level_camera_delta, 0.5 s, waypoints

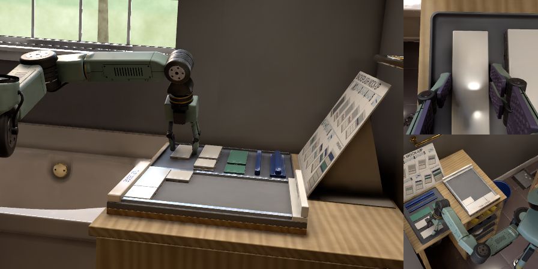R -28 329 1525, 9 91 40, 99 -4 -13, 51. Base. Camera 360, 1 19 98, 100 -7 0

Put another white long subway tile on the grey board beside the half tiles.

R502456425500499500492 B500500500
